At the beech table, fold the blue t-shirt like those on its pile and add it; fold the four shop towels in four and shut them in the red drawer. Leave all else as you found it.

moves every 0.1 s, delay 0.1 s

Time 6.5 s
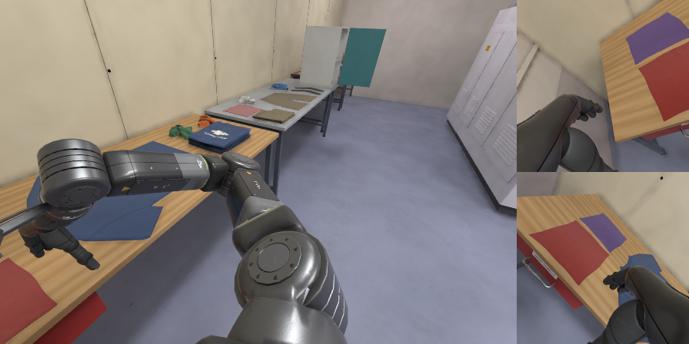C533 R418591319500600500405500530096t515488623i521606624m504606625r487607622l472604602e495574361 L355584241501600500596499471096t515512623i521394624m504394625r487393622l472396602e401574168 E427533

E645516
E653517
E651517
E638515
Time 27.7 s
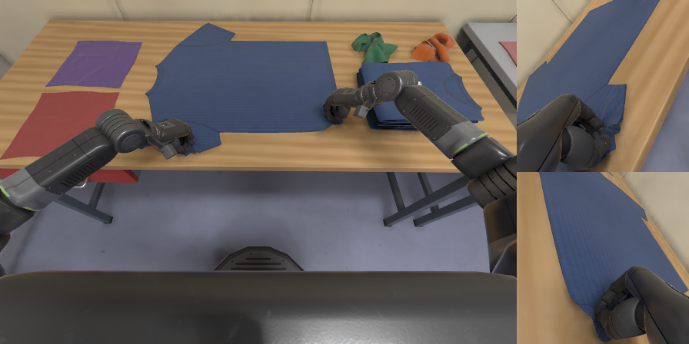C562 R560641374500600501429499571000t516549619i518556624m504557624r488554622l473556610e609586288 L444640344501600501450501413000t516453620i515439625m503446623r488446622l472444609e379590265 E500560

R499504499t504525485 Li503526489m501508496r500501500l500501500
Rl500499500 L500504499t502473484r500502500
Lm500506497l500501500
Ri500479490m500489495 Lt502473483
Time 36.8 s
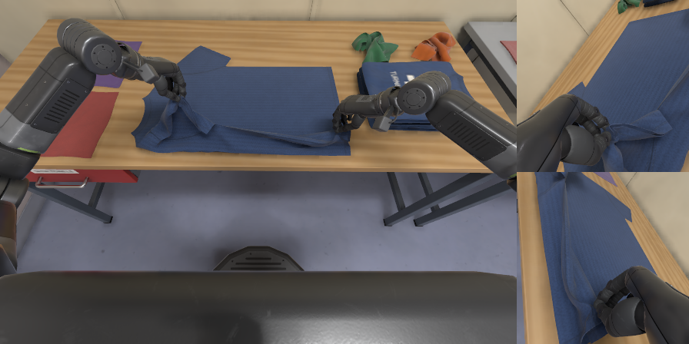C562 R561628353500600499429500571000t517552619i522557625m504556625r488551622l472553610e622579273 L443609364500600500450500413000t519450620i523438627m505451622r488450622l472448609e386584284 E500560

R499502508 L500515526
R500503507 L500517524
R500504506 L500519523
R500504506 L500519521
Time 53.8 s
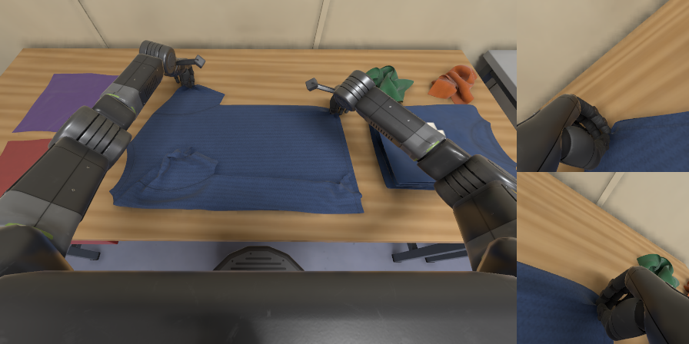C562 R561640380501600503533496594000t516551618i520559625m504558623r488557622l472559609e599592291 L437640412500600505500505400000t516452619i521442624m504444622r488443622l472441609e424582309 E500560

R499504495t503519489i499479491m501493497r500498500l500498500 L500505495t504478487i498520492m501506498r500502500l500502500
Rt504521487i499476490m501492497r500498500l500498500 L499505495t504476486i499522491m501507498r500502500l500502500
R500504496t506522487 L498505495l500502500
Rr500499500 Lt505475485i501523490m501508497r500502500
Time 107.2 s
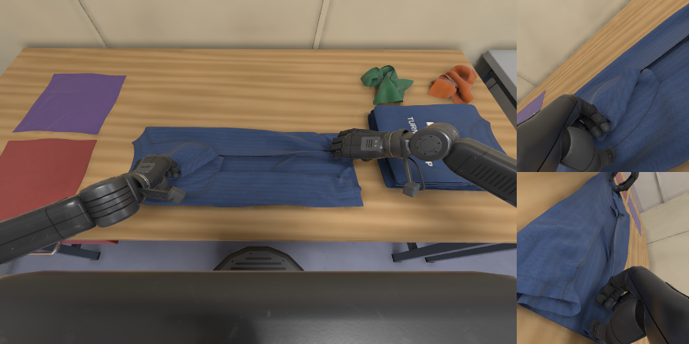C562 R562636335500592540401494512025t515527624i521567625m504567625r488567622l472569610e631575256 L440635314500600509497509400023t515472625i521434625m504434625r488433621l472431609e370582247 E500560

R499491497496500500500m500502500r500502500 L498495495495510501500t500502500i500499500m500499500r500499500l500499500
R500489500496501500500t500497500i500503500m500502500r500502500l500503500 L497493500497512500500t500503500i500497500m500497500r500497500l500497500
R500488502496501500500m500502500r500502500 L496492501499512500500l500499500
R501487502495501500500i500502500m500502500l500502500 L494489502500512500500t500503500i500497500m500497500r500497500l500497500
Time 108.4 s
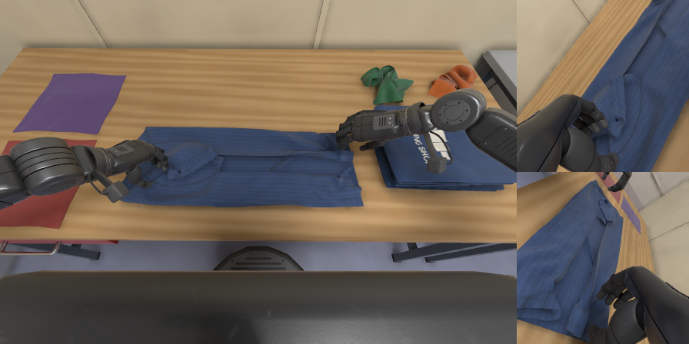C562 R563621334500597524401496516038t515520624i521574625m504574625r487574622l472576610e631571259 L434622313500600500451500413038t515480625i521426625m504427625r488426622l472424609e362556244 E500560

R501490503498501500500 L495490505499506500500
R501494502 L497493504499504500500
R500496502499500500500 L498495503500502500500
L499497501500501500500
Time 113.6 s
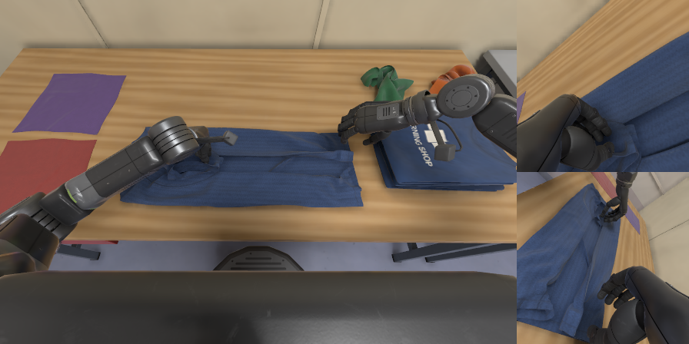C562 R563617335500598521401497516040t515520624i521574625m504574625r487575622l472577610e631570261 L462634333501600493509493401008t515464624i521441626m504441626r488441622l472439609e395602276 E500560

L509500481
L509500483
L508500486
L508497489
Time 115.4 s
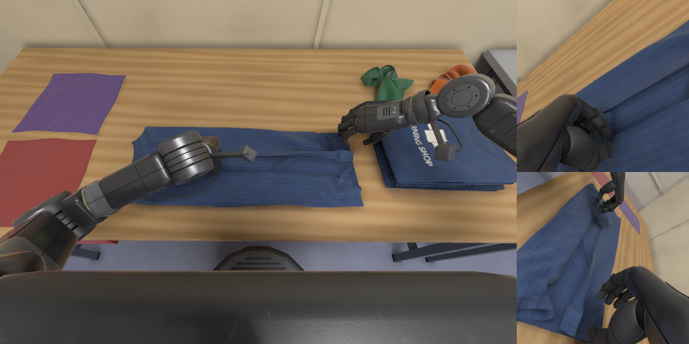C562 R563617335500598521401497516040t515520624i521574625m504574625r487575622l472577610e631570261 L472628320501600493509493401008t515464624i521441626m504441626r488441622l472439609e402606278 E500560

R495499501 B499495500
R494499501 B499494500
R493499501 B499493500
R490500501 B498492500
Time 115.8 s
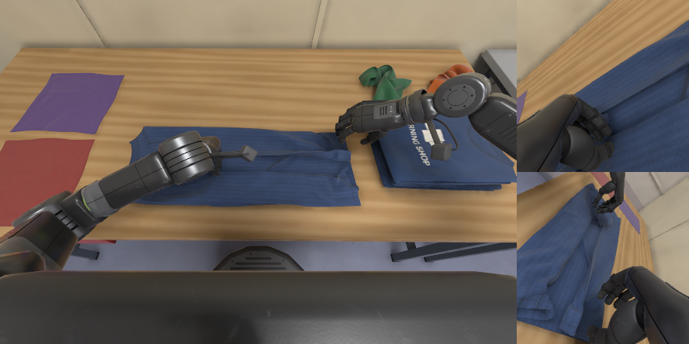C562 R561617336500598521401497516040t515520624i521574625m504574625r487575622l472577610e630571263 L472628320501600493509493401008t515464624i521441626m504441626r488441622l472439609e402606278 E500560

R489500501 B498491500
R489499501 B498490500
R488498502 B498489500
R487499503 L500499500 B498488500
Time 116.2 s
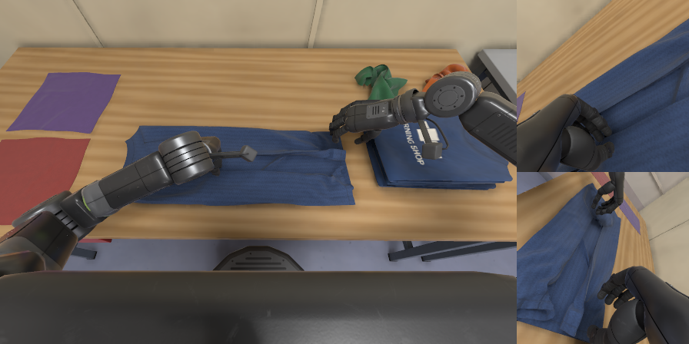C562 R558617336500598521401497516040t515520624i521574625m504574625r487575622l472577610e629573265 L472628320501600493509493401008t515464624i521441626m504441626r488441622l472439609e403606278 E500560

R486499503 B498488500
R485499503 B497487500
R484499502 B497486500
R483499502 B497485500
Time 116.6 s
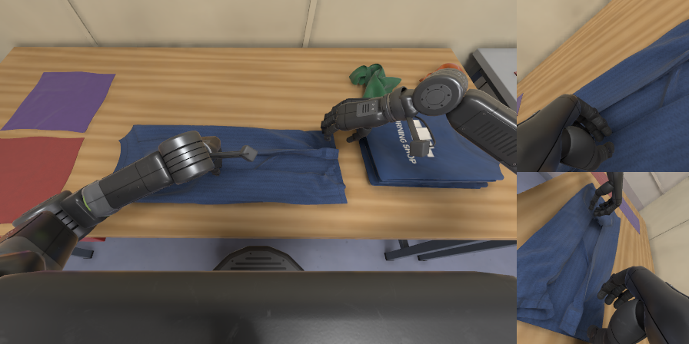C562 R552617338500598521401497516040t515520624i521574625m504574625r487575622l472577610e626575268 L472628320501600493509493401008t515464624i521441626m504441626r488441622l472439609e403606278 E500560

R484499502 B497485500
R483499503 B497484500
R483499503 B497484500
R482499503 B497484500
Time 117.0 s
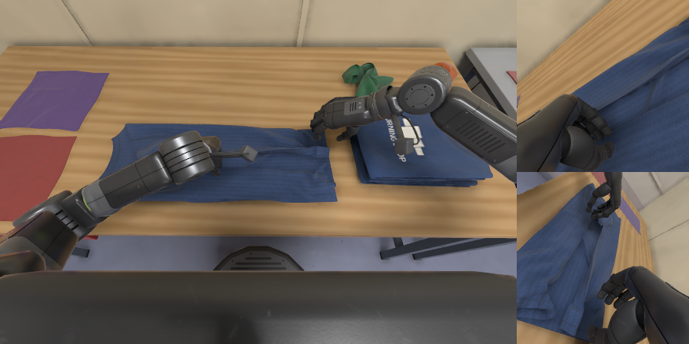C562 R545617339500598521401497516040t515520624i521574625m504574625r487575622l472577610e623578273 L472628320501600493509493401008t515464624i521441626m504441626r488441622l472439609e403606278 E500560

R482499503 B497484500
R481499503 B496483500
R482499503 B496483500
R482499502 B497484500
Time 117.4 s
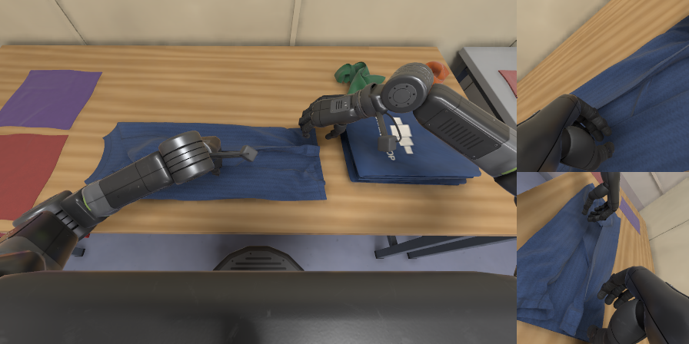C562 R538617340500598521401497516040t515520624i521574625m504574625r487575622l472577610e619580278 L472628320501600493509493401008t515464624i521441626m504441626r488441622l472439609e403606278 E500560

R482499503 B497484500
R481499504 B497484500
R482499503 B497484500
R484499502 B497484500
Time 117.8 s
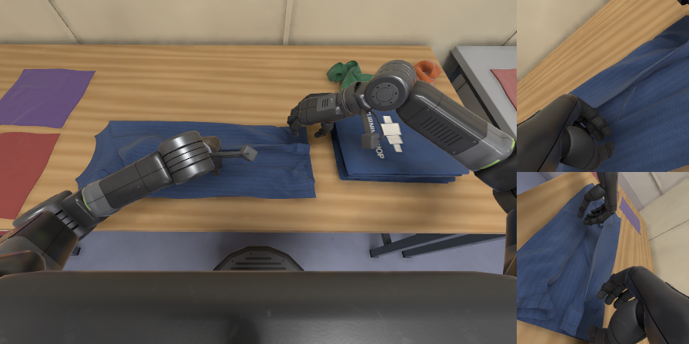C562 R531617342500598521401497516040t515520624i521574625m504574625r487575622l472577610e614583283 L472628320501600493509493401008t515464624i521441626m504441626r488441622l472439609e403606278 E500560

R484499502 B497484500
R484499502 B497485500
R484499503 B497486500
R485499502 B497487500
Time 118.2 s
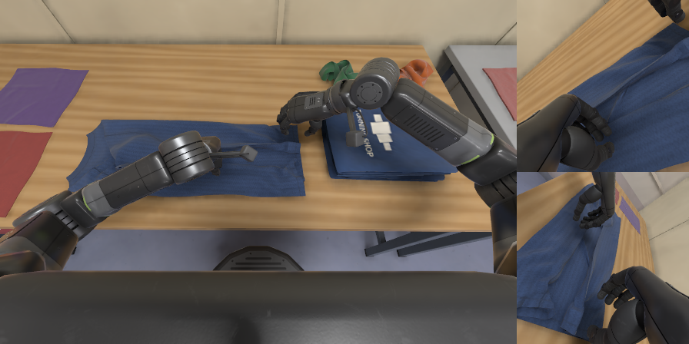C562 R525617343500598521401497516040t515520624i521574625m504574625r487575622l472577610e610584287 L472628320501600493509493401008t515464624i521441626m504441626r488441622l472439609e403606278 E500560

R487498502 B498488500
R487499502 B498489500
R488499502 B498489500
R489499501e493499507 B498490500
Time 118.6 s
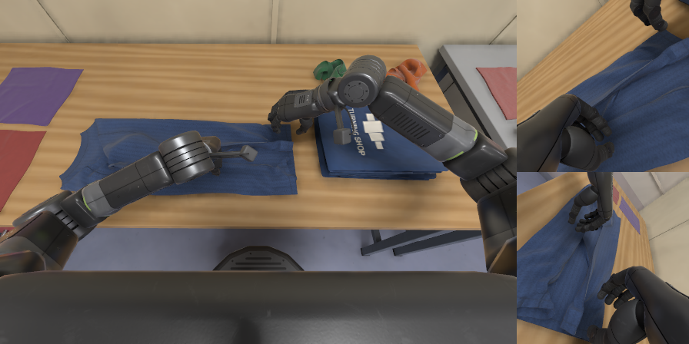C562 R519617344500598521401497516040t515520624i521574625m504574625r487575622l472577610e605586290 L472628320501600493509493401008t515464624i521441626m504441626r488441622l472439609e403606278 E500560

R490499501e494498506 B498491500
R491499501 B498492500
R492499501 B499493501
R494499500 B499495500
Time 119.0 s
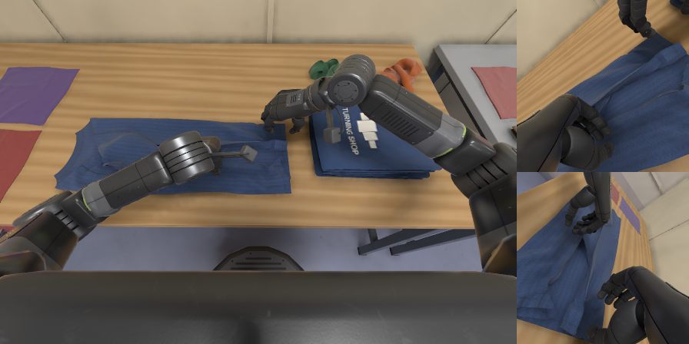C562 R515617345500598521401497516040t515520624i521574625m504574625r487575622l472577610e603586293 L472628320501600493509493401008t515464624i521441626m504441626r488441622l472439609e403606278 E500560

R495499500 B499496500
R496499500 B499497500
R497499500 B500498500
hold
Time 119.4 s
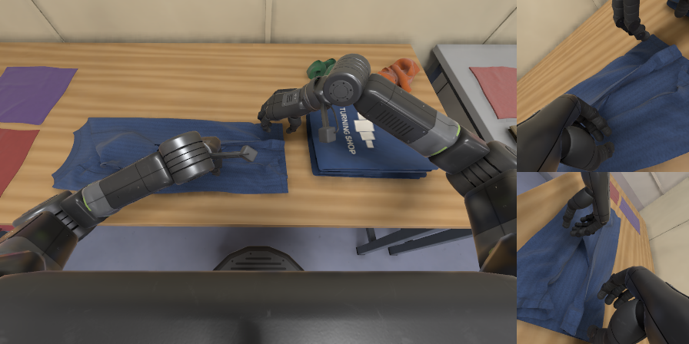C562 R513617345500598521401497516040t515520624i521574625m504574625r487575622l472577610e601586294 L472628320501600493509493401008t515464624i521441626m504441626r488441622l472439609e403606278 E500560

hold
hold
hold
L501499499500501500500
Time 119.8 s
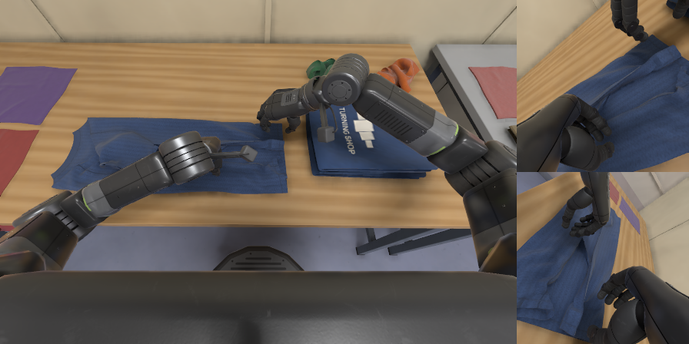C562 R513617345500598521401497516040t515520624i521574625m504574625r487575622l472577610e601586294 L472628320501600493509493401008t515464624i521441626m504441626r488441622l472439609e403606278 E500560

R500499500 L502499499500502500500t500501501m500499500r500499500l500499500
R499499502 L504498499500504500500
R499499503499500500500 L505498499501506500500t500502501i500499500r500498500l500498500
R499499504 L507498498501508500500t500501500m500499500
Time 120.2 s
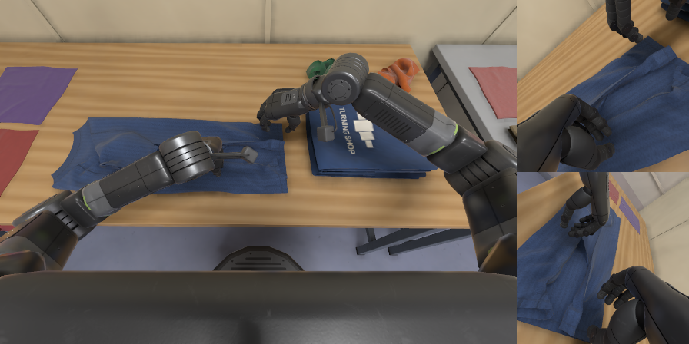C562 R513617346500598521401497516040t515520624i521574625m504574625r487575622l472577610e601586294 L473628320501600493505493400009t515465625i521441626m504441626r488440622l472438609e403606278 E500560

R499500505499500500500t500499500 L509498497501510500500t500501500i500498500
R498500506498500500500 L512497497501513499500t500502500i500498500m500498500r500498500l500498500
R498501506 L513497497501514499500m500499500r500499500l500499500
R498501507498500500500 L514497497501516499500t500503500i500497500m500497500r500497500l500497500
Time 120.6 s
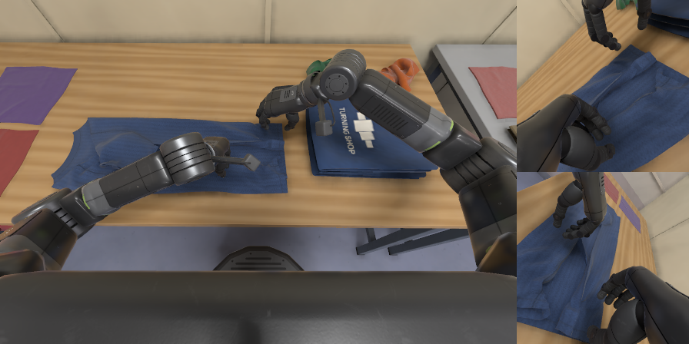C562 R512618348500598518401497517040t515519624i521574625m504574625r487575622l472577610e599586295 L477627320500600494490494401013t515467625i521439626m504439626r488438622l472436609e403605279 E500560

R498502508498500500500t500499500i500501500m500501500r500501500l500501500 L515498497501517499500t500501500i500499500m500499500r500499500l500499500
R498502508498500500500 L515498497501518499500t500503500i500497500m500496500r500497500l500497500
R498503508498500500500 L515498496501517499500t500501500i500499500m500499500r500499500l500499500
R498504508498500500500 L515498496501517500500t500504500i500496500m500496500r500496500l500496500
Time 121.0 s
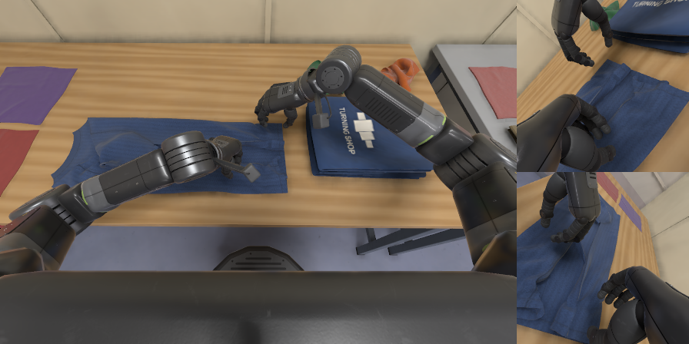C562 R511619351500599515401498517042t515518624i521575625m504575625r487576622l472577610e596586297 L483627319499600496467496406018t515470625i521437626m504436626r488436622l472434609e402604280 E500560

R498504507498500500500l501501500 L516498496501517500500t500501500i500499500m500499500r500499500l500499500
R498504507498500500500 L515498497501518499500t500504500i500496500m500496500r500496500l500496500
R499505507498500500500 L515499496501518499500t500501500i500499500m500499500r500499500l500499500
R498505507498500500500 L515499496501517499500t500505500i500496500m500496500r500496500l500496500
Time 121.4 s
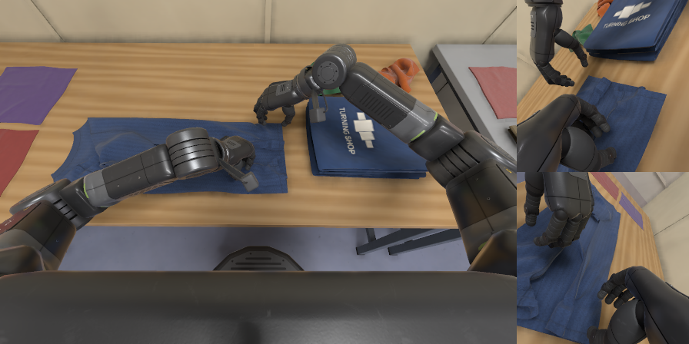C562 R511621354500599512401498517042t515518624i521575625m504575625r487576622l473578610e594586299 L489626317499600497445497417024t515473625i521434626m504433626r488433622l472431609e403602283 E500560

R498505507498500500500t500499500i500501500m500501500r500501500 L515499496502517499500t500501500i500499500m500499500r500499500l501500500e501493508
R498506507498500500500 L515499496502517499500t500505500i500496500m500496500r500496500l500496500
R499507507498500500500 L514499496501517499500t500501500i500499500m500499500r500499500l500499500
R498507507498500500500 L515499496500518499500t500504500i500496500m500496500r500496500l500496500
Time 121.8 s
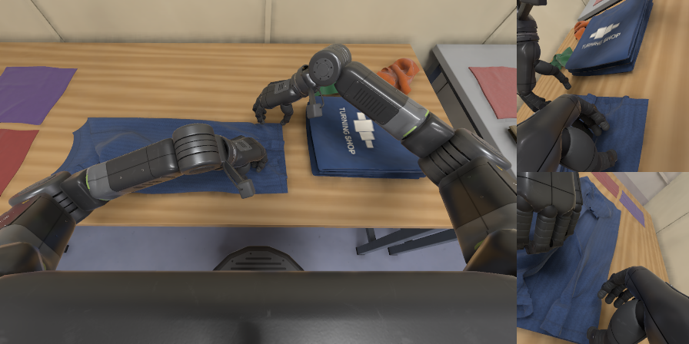C562 R510624358500600509401499517043t515518624i521576625m504576626r487576622l473578610e591586301 L495626316499600500426499432031t515476625i521430626m504430626r488430622l472428609e403600286 E500560

R499507507497500501500 L515500496501518499500t500501500i500499500m500499500r500499500l500499500
R499508506497500501500 L514504496501517499500t500504500i500496500m500496500r500497500l500496500
R499510506 L514508496500517499500t500501500i500499500m500500499r500500499l500499500
R498512505498500500500 L513511496500517499500t500503500i500497500m500497500r500497500l500497500
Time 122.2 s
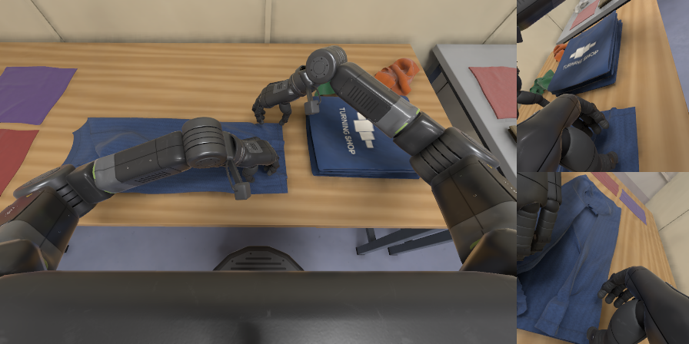C562 R509627360499600505401498517044t515518624i521576625m504576626r487577622l473578610e587587302 L501628315500600500412500453036t515479625i521427626m504427626r488427622l472425610e405598289 E500560

R499513505498500500500 L512512497500516499500t500501500i500499500m500499500r500499500l500499500
R499512504498500501500 L511512497500513499500t500503499i500497499m500497500r500497500l500497500
R499510504 L509511497500511499500t501501500i500499500m500499500r500499500l500499500
R499508503499500500500 L507509497501509500500t501502500i500498500m500498500r500498500l500498500
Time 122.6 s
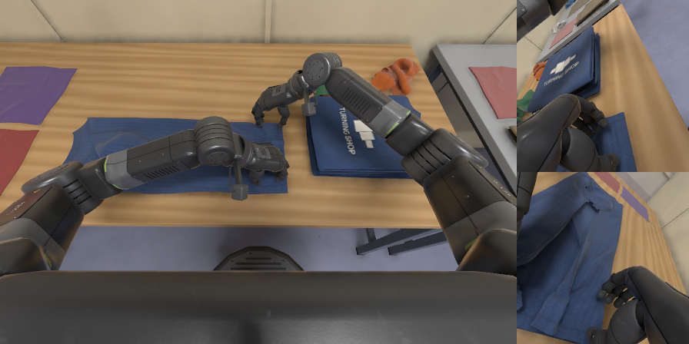C562 R509633362499600502401498517044t515518624i521576625m504576626r487577622l473578610e584589302 L506633314501600500404501472041t514481624i521425625m504425625r488425621l472423610e407598290 E500560

R499506502499500500500 L506506497501507500500
R500504501 L504504498500505500500
R500502500 L502502499500503500500
hold
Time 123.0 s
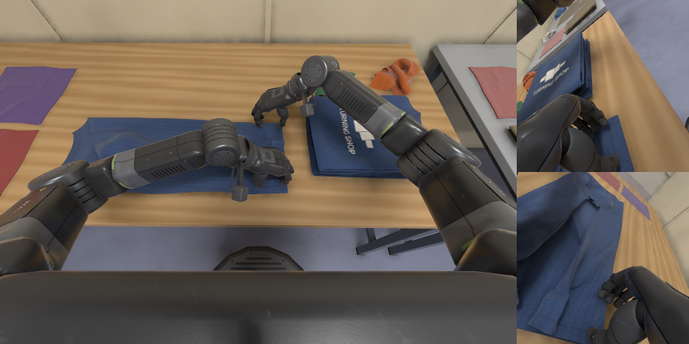C562 R509635364498600501401498517044t515518624i521576625m504576626r487577622l473578610e582589303 L508636314501600500402501481043t515482625i521424626m504424625r488424622l472421610e409599291 E500560

hold
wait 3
R500498499 L501499499
hold
hold
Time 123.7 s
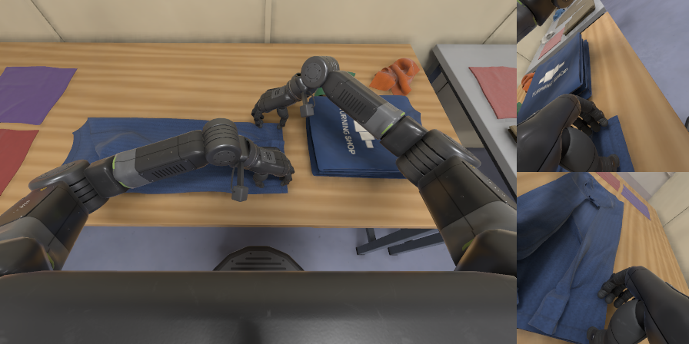C562 R509636364498600501401498517044t515518624i521576625m504576626r487577622l473578610e582590303 L509636313501600501402501482043t515482625i521424626m504424625r488424622l472421610e410599292 E500560

hold
L500500499
R500500499 L500501499
R500502499 L500502499
R500503499 L500503499
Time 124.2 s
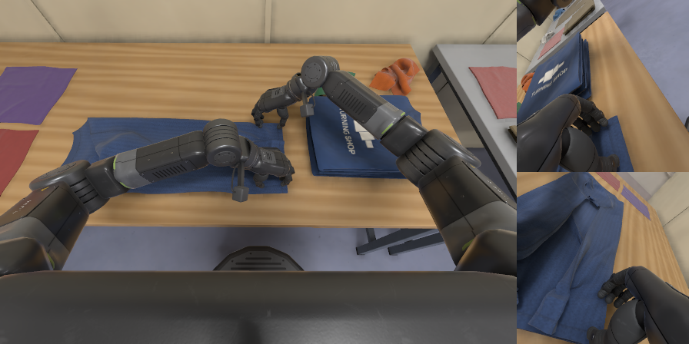C562 R509636364498600501401498517044t515518624i521576625m504576626r487577622l473578610e582590303 L509636313501600501402501482043t515482625i521424626m504424625r488424622l472421610e410599291 E500560

R500503499 L500503499
R499503499 L500503499
R499503499 L500503499
R500503499 L500504499
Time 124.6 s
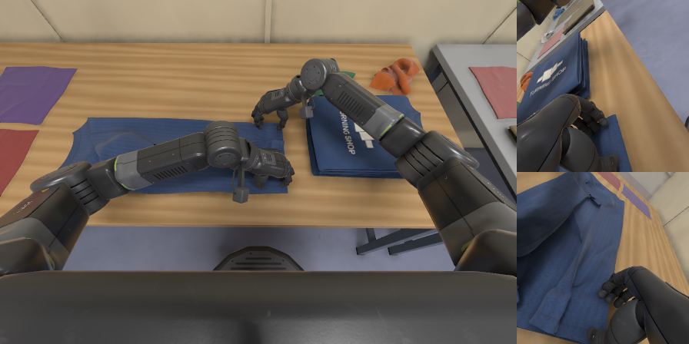C562 R508637364498600501401498517044t515518624i521576625m504576626r487577622l473578610e582590302 L509638313501600501402501482043t515482625i521424626m504424625r488424622l472421610e410599291 E500560

R500503499 L500504499
R500503499 L500503499
R500504499 L500502499
R500504499 L500502499
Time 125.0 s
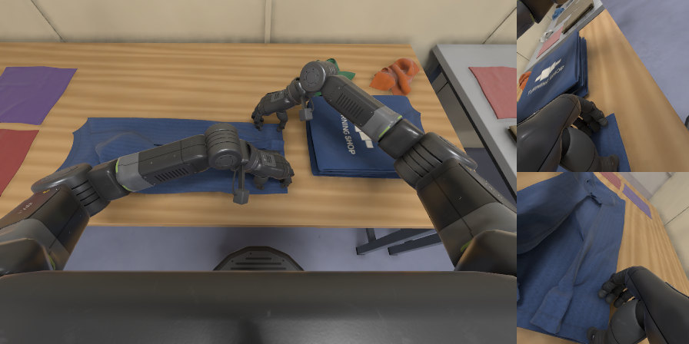C562 R509639364498600501401498517044t515518624i521576625m504576625r487577622l473578610e581591302 L509639313501600501402501482043t515482625i521424626m504424625r488424622l472421610e410600291 E500560

R500504499 L500503499
Ri499500500 L499503499
R500503499 L499503499
hold
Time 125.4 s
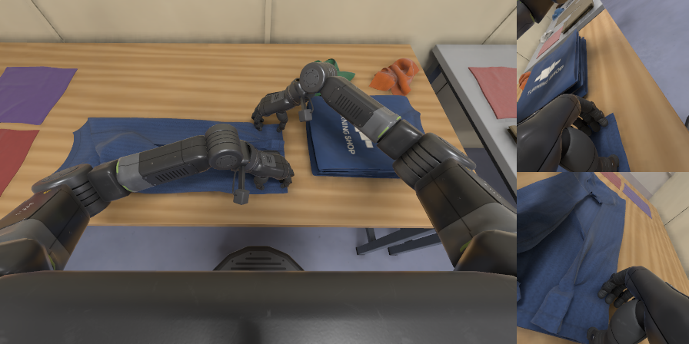C562 R508640364499600501401498517044t514517624i521576625m504575625r487577622l473578610e581591302 L509640314501600501402501482043t515482625i521424626m504424625r488424622l472421610e410600291 E500560

Rm500502500 Lt500501500
Rt501500501 Lm501500500
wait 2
R500504499
Lt500501500
Rt501502500r500498500l500498500 Lt500499500i500501500r500503500l500503500
Rt501508499i500496500m500499500r500494500l500495500 Lt501492499i500504500m500502500r500506500l500506500
R500503499t501515497i500493499m500497500 Lt501485498i500508499m500504499
Rt502518496i500491498m500496499l500496500 Lt502482497i500509499m500505499
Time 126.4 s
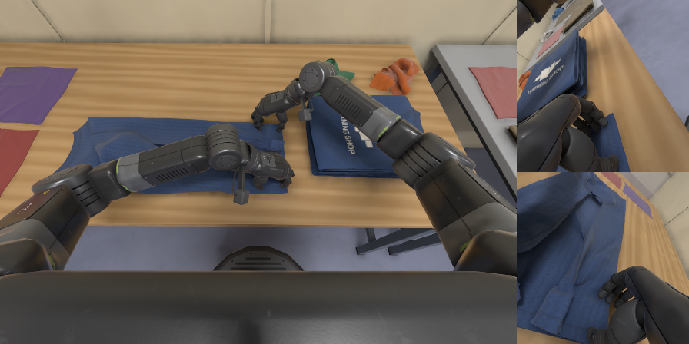C562 R508639364499600501401499517043t515518625i521576625m504576625r487574622l473576610e581591303 L509640314501600501402501482042t515482624i521425626m505424625r488426622l472424610e410600291 E500560

Rt502520495i500489498m500494499r500497500l500497500 Lt502481496i500511498m500506499r500503500l500503500
Rt501512497r500497500l500497500 Lt501489497m500506499r500504500l500504500
R500502499t500504500i500495500r500497500l500496500 L498502499t500498500i500505500m500504500r500505500l501506500
R500503499t499497502m500499501r500496500l500496500 L499502499500500500500t499504502i500501501r500505500l501505500
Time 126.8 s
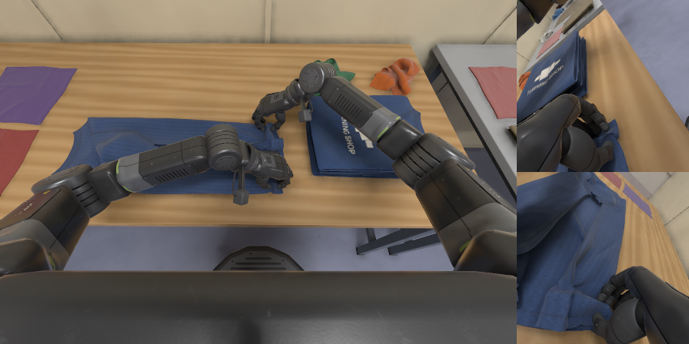C562 R508640364498600501401498517015t516538620i521567624m504569624r487569622l473572610e581591302 L509640313502600501402502482013t517462621i521435624m505431624r488431621l472429610e410600290 E500560

R501503499t499494502i500499500r500496500l500496500 L499502499t499506503i500499501r500504500l500504500
Rt499494502r500496500l500497500 L499503499t499506502m499501501r500504500l500503500
Rt499494502i500500501m500500501l500497500 Ll500503500
R501504499 Lm500501501r500503500
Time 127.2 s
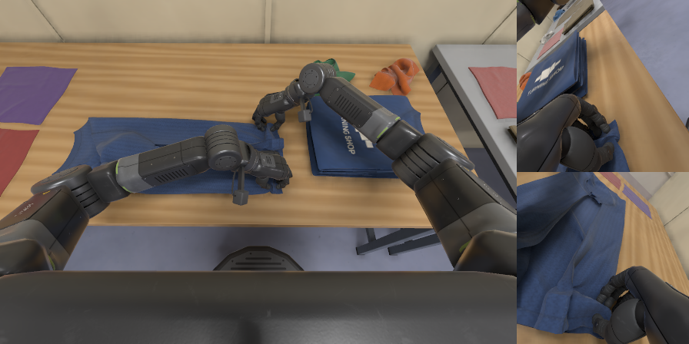C562 R508640364498600501401498517017t516535622i521566624m504568624r487565622l473567610e581591302 L509640314502600501402503482015t516465623i521437624m504433624r488436622l472435610e410600290 E500560

Rt500495502i500501501 L498504500t500503501
Rt500494501m500501500r500502500l500502500 Lt500505501i500497501m500499501r500498500l500498500
Rt500492501i500503500m500502500r500505500l500505500 L498503499t500508501i500495501m500497500r500494500l500493500
Rt500491501i500504500r500507500l500507500 Lt500509501i500494501m500496500r500492500l500492500
R501504499t500491502m500503501 Lt500509502i500494501l500494500
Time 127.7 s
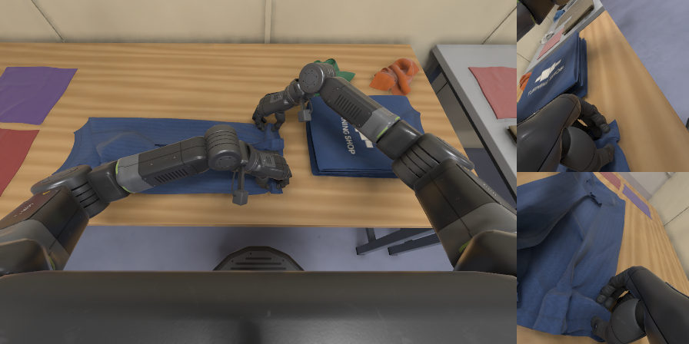C562 R508640364498600501401498517020t515532623i521566625m504567624r487565622l472567610e581591302 L509640314502600501402503482019t515468623i521436625m504434625r488436622l473434610e410600290 E500560

Rt500491502i501504501 Lt500508501i500494501m500497501r500496500
Rt500496502r500497500l500498500 Lt500503501i500497501m500500501r500501500l500501500
R502504499t500504500i500498500m500499500r500494500l500495500 Li500499501m500502501r500501500
Rt501510498i500494499m500497499 L498503500t501499500m499500500r500503500l500503500
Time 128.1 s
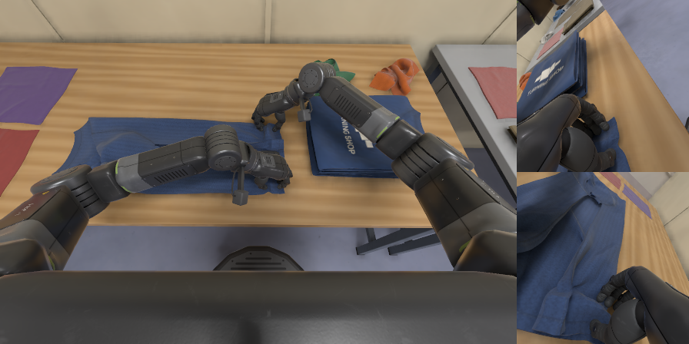C562 R508640364498600501401498517027t515528624i521569625m504570625r487570622l472572610e581591303 L509640314502600501402502482027t515474624i521432625m504430625r488431622l472429610e410600290 E500560

R501504499t501512497i500493499m500496499l500496499 Lt501493499i500503499m500501499r500505500l500505500
Rt501515496i500491498m500495499r500498500 Lt501487497i500506498m500503499r500505500
Rt501513495i499491497m500495499r500498500l500498500 Lt502480494i500510497m501505498
Rt501514495i499490497m500495499r500497500l500498500 Lt502480493i500511497m500506499
